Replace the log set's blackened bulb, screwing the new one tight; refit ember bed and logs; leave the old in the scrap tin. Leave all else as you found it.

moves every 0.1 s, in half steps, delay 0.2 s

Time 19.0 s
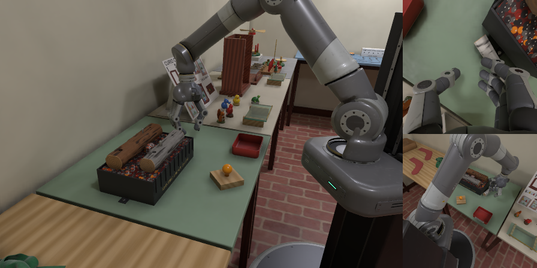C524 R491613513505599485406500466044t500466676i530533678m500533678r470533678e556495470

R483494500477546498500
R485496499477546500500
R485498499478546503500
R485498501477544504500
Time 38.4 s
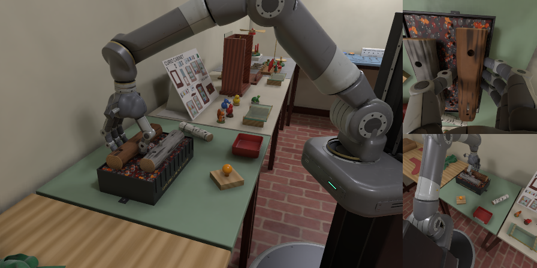C524 R449603451500600500406500533053t500460676i530536678m500537678r470537678e540498432

Rt500523493i500488497m500489497r500489497
Rt500526492i500487497m500487497r500487497
R500490500i500486497m500486497r500486497
R500480500
R500466500
R502460501
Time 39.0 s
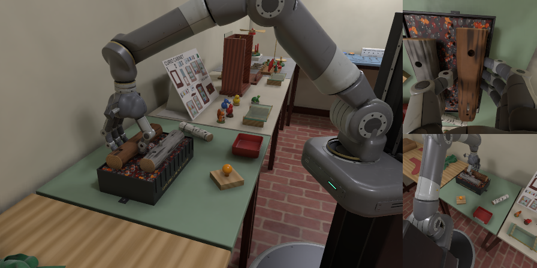C524 R449602451500600500406500533050t500462675i530536678m500536678r470536678e540498432

R500464500
R500474500
R500486500
R500494500
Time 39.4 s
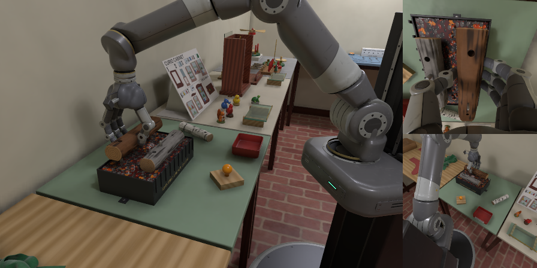C524 R449595451500600500406500533050t500462675i530535678m500535678r470535678e542496433

hold
hold
hold
R500498511
R499498525
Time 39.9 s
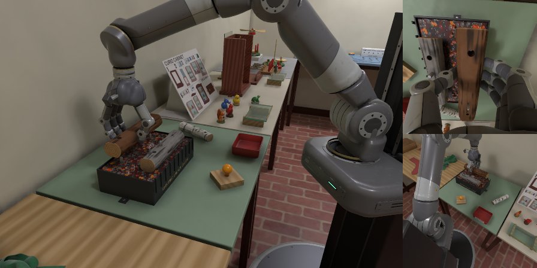C524 R449593451500600500406500533050t500462675i530535678m500535678r470535678e542496433

R497498548
R497498567
R496498586
R495498600
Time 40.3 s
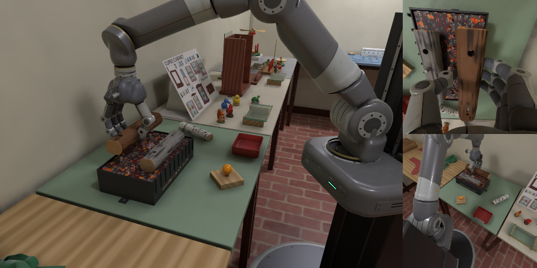C524 R449593457500600500406500533050t500462675i530535678m500535678r470535678e542497435

R493500606
R494500604
R494498604
R494500604
